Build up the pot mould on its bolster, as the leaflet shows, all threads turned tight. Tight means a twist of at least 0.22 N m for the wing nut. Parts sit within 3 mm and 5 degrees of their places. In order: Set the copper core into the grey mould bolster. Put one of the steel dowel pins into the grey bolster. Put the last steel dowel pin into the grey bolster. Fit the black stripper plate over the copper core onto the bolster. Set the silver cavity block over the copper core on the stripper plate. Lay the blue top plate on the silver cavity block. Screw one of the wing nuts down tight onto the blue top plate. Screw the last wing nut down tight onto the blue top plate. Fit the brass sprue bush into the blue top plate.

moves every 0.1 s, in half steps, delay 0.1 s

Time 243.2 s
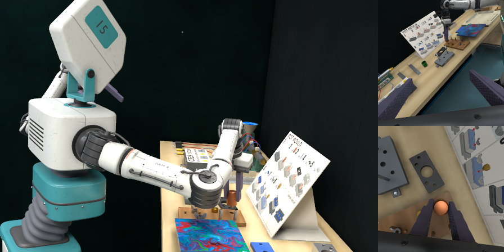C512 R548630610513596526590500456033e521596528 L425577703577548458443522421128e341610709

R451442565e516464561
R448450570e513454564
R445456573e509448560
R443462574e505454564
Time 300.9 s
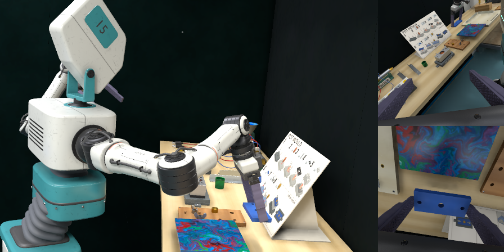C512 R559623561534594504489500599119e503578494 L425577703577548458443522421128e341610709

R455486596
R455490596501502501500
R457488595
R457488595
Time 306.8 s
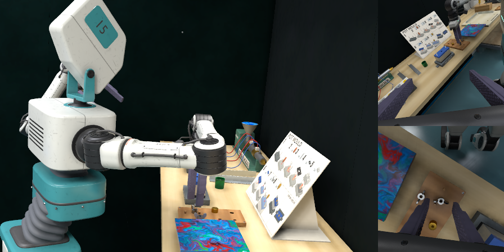C512 R516637600500600500456500590052e520577525 L425577703577548458443522421128e341610709

hold
R501508501
R501522501
R500530500
R500530500
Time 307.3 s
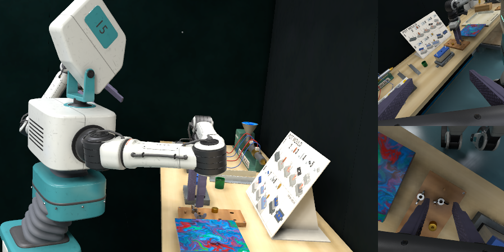C512 R517640600500600500456500590052e520578525 L425577703577548458443522421128e341610709

R500522500
hold
hold
R500500500500500500460
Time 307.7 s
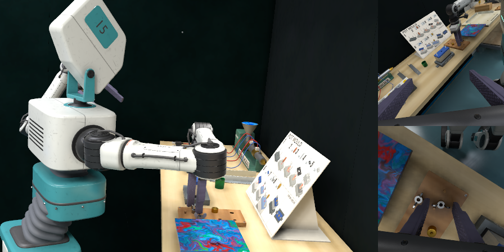C512 R517644600500600500456500590052e521580525 L425577703577548458443522421128e341610709

R500500500500500500460
R500500500500500500460
R500500500500500500460
R500500500500500500490
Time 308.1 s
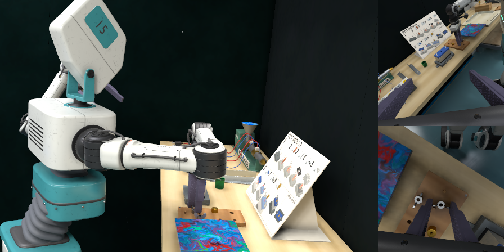C512 R517644600500600500456500590040e521580525 L425577703577548458443522421128e341610709

R500500500500500500490
R500500500500500500490
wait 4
R500488500
R500472503
R501452516500502500500
R503436533500504500500e504464534
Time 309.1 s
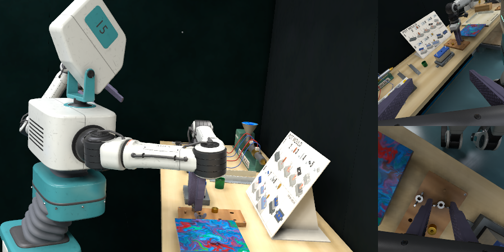C512 R517640601500600500456500590040e521577526 L425577703577548458443522421128e341610709

R505432553500504500500
R506436568499504499500
R507442581500506500500
R508446585500506500500
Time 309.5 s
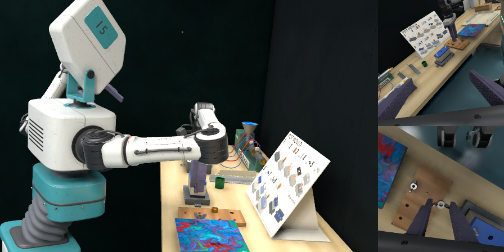C512 R518625613500600500459500591040e522569542 L425577703577548458443522421128e341610709

R508454582501504499500
R507464578501504499500
R506484565501504499500
R504504545501504499500
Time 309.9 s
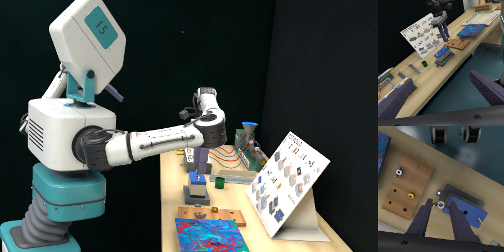C512 R519616631499600499462500593040e520565559 L425577703577548458443522421128e341610709

R503520521
R503526506
R500518500
R500506500
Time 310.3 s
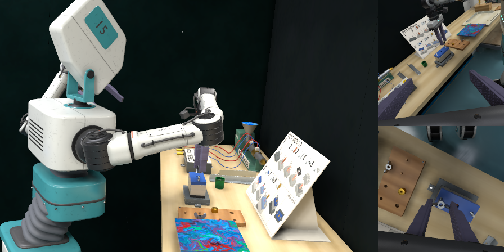C512 R520620635500600500463500593040e520567561 L425577703577548458443522421128e341610709

hold
hold
R500504500
R499510501
R500516500
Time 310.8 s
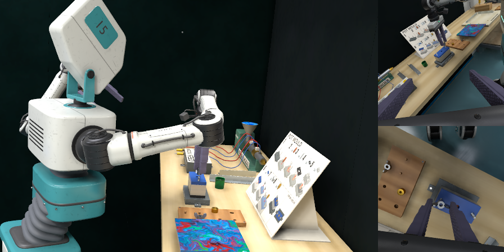C512 R520621635500600500463500593040e520567561 L425577703577548458443522421128e341610709

R500518500
R500518500
R500516500500508500500
R500510500500544500500
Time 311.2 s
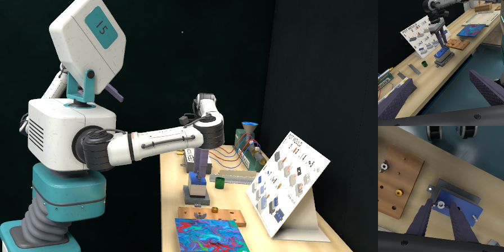C512 R520625635500600500464500593040e520569561 L425577703577548458443522421128e341610709

R500504500500582500500
R500502500500600500500e497484497
R500502500500604500500
R500502500500604500500
